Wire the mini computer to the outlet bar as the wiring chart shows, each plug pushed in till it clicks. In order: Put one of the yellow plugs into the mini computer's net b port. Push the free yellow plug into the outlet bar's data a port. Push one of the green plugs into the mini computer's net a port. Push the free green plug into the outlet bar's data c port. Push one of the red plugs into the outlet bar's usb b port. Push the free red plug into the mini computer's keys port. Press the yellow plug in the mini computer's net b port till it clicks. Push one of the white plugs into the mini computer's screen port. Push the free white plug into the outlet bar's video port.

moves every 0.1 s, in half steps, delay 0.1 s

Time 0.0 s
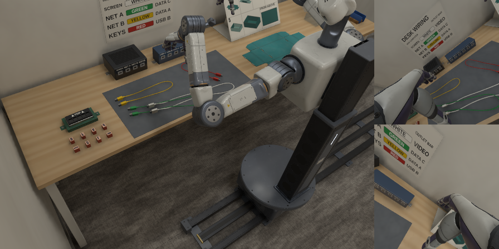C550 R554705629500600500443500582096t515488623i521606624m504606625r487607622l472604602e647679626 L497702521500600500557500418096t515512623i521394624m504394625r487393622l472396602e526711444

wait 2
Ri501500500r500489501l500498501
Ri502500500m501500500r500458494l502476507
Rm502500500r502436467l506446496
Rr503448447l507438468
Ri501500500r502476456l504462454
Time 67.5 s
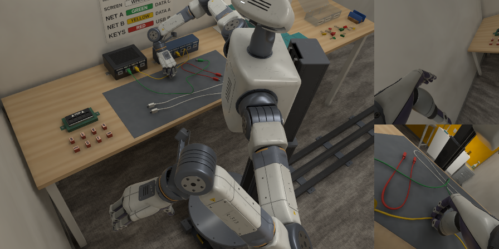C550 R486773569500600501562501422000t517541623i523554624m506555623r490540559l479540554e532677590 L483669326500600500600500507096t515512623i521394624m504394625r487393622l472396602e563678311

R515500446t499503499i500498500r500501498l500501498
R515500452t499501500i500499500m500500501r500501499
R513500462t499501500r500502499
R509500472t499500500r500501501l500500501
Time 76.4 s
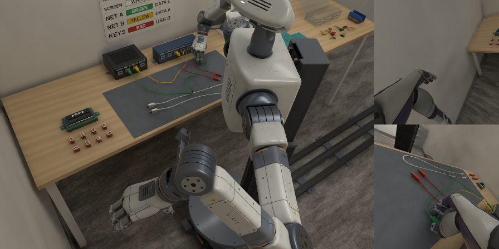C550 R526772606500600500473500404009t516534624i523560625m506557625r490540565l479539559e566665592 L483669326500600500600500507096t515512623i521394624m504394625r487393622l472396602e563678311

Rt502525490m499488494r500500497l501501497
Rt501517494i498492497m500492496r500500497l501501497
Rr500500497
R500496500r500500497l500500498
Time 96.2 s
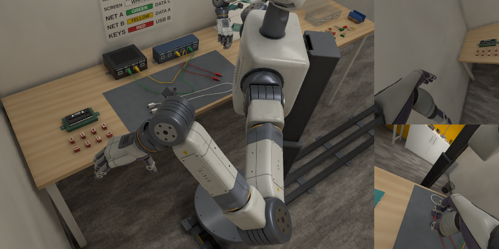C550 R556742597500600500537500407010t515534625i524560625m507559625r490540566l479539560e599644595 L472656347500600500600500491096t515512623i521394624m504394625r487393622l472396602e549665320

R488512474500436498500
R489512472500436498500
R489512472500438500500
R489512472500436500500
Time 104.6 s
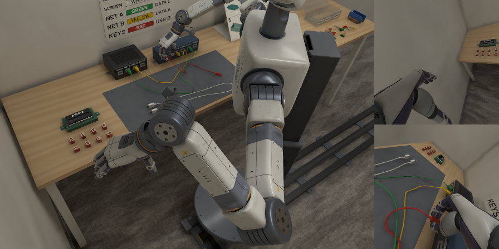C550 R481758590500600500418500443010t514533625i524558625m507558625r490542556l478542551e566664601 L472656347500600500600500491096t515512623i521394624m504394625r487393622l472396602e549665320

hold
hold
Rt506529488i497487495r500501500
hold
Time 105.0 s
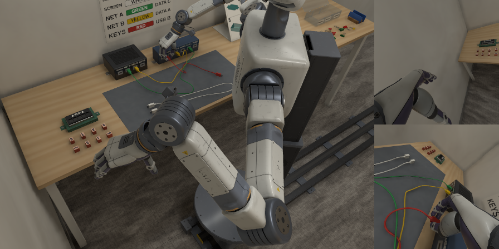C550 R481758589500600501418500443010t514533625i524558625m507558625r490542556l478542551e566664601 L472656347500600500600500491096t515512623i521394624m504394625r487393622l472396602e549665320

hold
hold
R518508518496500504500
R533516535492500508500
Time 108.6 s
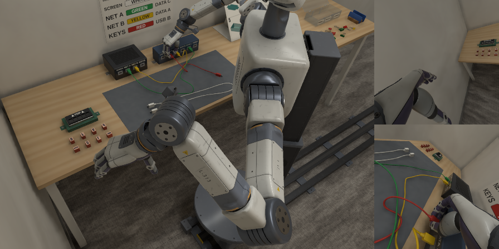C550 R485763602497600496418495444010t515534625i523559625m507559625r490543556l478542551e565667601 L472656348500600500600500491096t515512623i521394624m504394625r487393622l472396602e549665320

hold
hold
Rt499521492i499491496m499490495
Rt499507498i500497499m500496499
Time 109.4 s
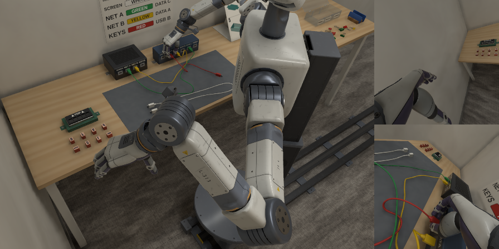C550 R485763602497600496417495444017t514529625i523562625m507561625r490543556l478542551e565667601 L472656347500600500600500491096t515512623i521394624m504394625r487393622l472396602e549665320

Rt501497499i500504500m500505500r500498506l501497504
Rt501499499m499502500r500499504l500499504
R500498500t500501500r500500502l500499502
R502482498r500500502l500500502
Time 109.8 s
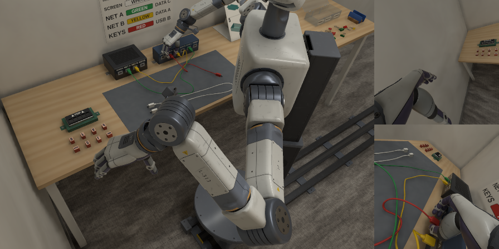C550 R485763602497600497417495444024t515527624i523566625m506566625r490541561l478540555e565666601 L472656347500600500600500491096t515512623i521394624m504394625r487393622l472396602e549665320

R502466496i501500500
R504468492504498496500r500500502l500500502
R508480488506492494500t500505500i500496500m500495500r500499504l501499503
R514482484506474496500l501499503
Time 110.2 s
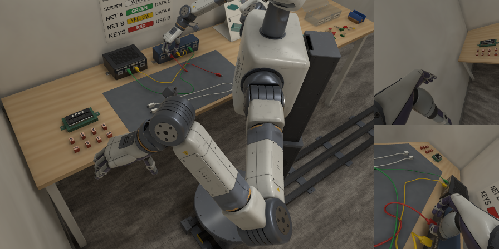C550 R486757600499600499419498442022t515528624i524565625m506565625r490541564l478539558e568663601 L472656347500600500600500491096t515512623i521394624m504394625r487393622l472396602e549665320

R520478480502454498500t500505500i500496500m500495500
R526478478500440498500t500503499i500499500m500499500
R534480479500434498500t501510497i499495499m500496498r500501498l500501499
R540482481500432500500t500503499i500499499m500499499r500501500l500501500
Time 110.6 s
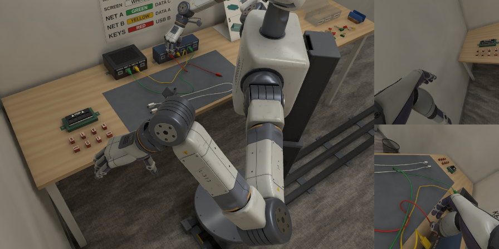C550 R491753596500600500448500415011t515535624i523561625m506561625r490540566l479539559e568663601 L472656347500600500600500491096t515512623i521394624m504394625r487393622l472396602e549665320

R542486483498432500500t500507498i500497499m500496499r500500498l500500499
R544488485498432498500t501509497i500496499m500495499r500500497l500500497
R546492489500432498500t501510497i499495499m500495498l501500497
R548494491500432500500t499492502i500504501m500503501r500500502l500500502
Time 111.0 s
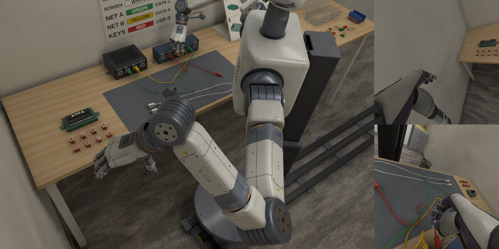C550 R501750593500600500494500400000t516545621i523556624m506555623r490541563l479539557e567663601 L472656347500600500600500491096t515512623i521394624m504394625r487393622l472396602e549665320

R548496491500432500500t499489504i501504502m500505502r500500502l500500502
R548496491500432498500
R546498491500432498500r500500501l500500501
R546498493500432498500
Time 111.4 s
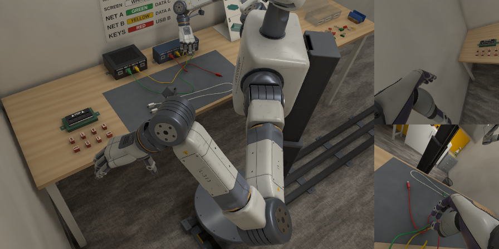C550 R511749591499600500543501410011t515534624i524560626m506560625r490541565l479539559e566663601 L472656347500600500600500491096t515512623i521394624m504394625r487393622l472396602e549665320

R548500493500432498500
R550500495500432498500
R550500495500434498500
R548500495500434500500
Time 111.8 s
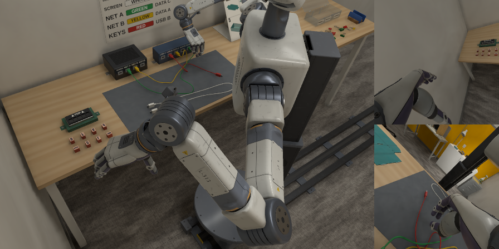C550 R521749590500600500581500442011t515534625i524560626m506560625r490540566l478539560e568662601 L472656347500600500600500491096t515512623i521394624m504394625r487393622l472396602e549665320

R548502493500434500500
R548504493500432498500
R548504495500432498500
R548504495500434500500
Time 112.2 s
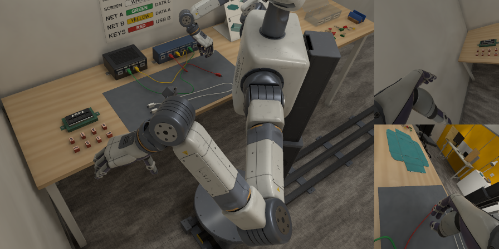C550 R531750589500600500599500487011t515534625i524560626m506560625r490540566l478539560e572659601 L472656347500600500600500491096t515512623i521394624m504394625r487393622l472396602e549665320

R548506495500432500500
R548510495500432500500
R546512495500434500500e526488498 Le500500502
R544516495500434500500
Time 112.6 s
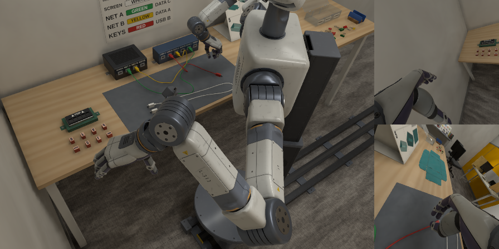C550 R542752588500600500593500536011t515534625i524560626m506560625r490540566l478539560e577655601 L472656347500600500600500491096t515512623i521394624m504394625r487393622l472396602e549665320

R540520495500434500500
R540528497502434498500
R530534499502434500500
R520538498500438500500
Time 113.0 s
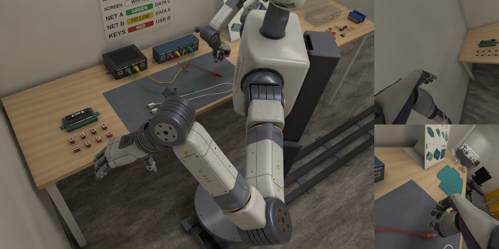C550 R550758587500600500560500580011t515534625i524560626m506560625r490540566l478539560e580653601 L472656347500600500600500491096t515512623i521394624m504394625r487393622l472396602e549666320

R510536498500448500500
R504528500500466500500
R502518500500484500500
R500508500
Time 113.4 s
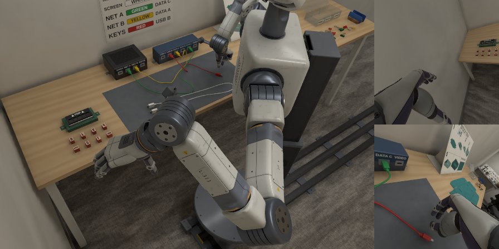C550 R551763587500600500542500591011t515534625i524560626m506560625r490540566l478539560e579655601 L472656347500600500600500491096t515512623i521394624m504394625r487393622l472396602e549665320

hold
hold
R496508482494500504500
R493516464488500508500
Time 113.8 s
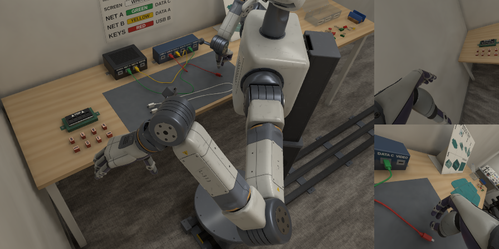C550 R550765584498600497542504591011t515534625i524560626m506560625r490540566l478539560e578655601 L472656347500600500600500491096t515512623i521394624m504394625r487393622l472396602e549665320

R495522468486500508500
R498524486488500506500
R500522498492500504500
R498516498494500502500
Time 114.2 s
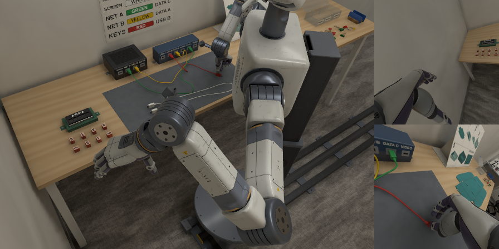C550 R550769581495599490542511590011t515534624i524560626m506560625r490540566l478539560e577657601 L472656347500600500600500491096t515512623i521394624m504394625r487393622l472396602e549665320

R496512492490500504500
R492514488484500508500
R492514488
R494514486
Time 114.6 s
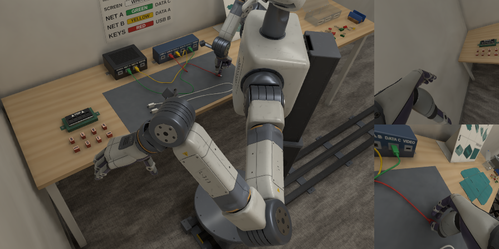C550 R548770578491598482541520589013t515532625i524560626m506560625r490540566l478539560e578656601 L472657347500600500600500491096t515512623i521394624m504394625r487393622l472396602e549666320

R494514484512500494500
R494512486524500488500t500503499
R492506488526500486500t500504499
R492506490522500490500i500494499
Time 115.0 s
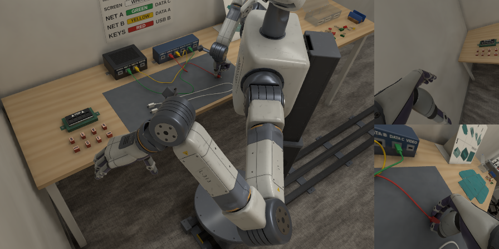C550 R547772575497600495542506591014t515532625i524561626m506561625r490540566l478539560e571665601 L472656347500600500600500491096t515512623i521394624m504394625r487393622l472396602e549665320

R496506494512500494500t500502500i500495500
Rt501511497i499494498m500495498r500500499l500500499
R498504498500500500500t502521493i497490496m500491496r500500497l501500497
R498504498500500500500t503529488i497486494m499487494
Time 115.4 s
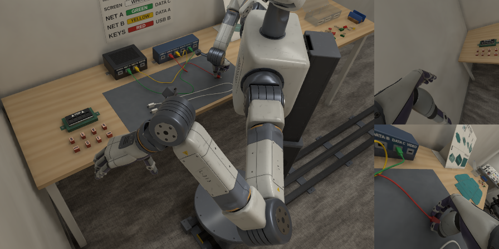C550 R547772575499600501542500591011t515534624i524560626m506560625r490540565l479539558e568669601 L472656347500600500600500491096t515512623i521394624m504394625r487393622l472396602e549665320

Rt503527489r500500497
Ri497485494r500500497l501500498
Rl501500498
Rt502525489r500500497l500500498
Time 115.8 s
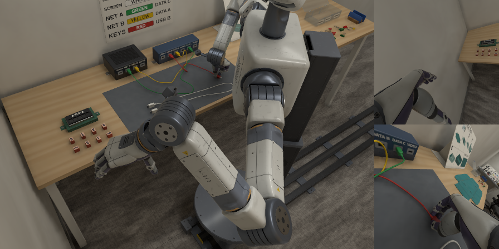C550 R547772575500600501542499591008t516536624i524559625m505559625r490540561l479539555e568669601 L472656347500600500600500491096t515512623i521394624m504394625r487393622l472396602e549666320

Rl500500498
Rt502521492i498489496m500490496l500500499
Rt500507497i499497498m501498498r500500502l500500502
Rt499495500i500505500m501505500r500500504l500500503
Rt499492500i500506500m501506500l500499503
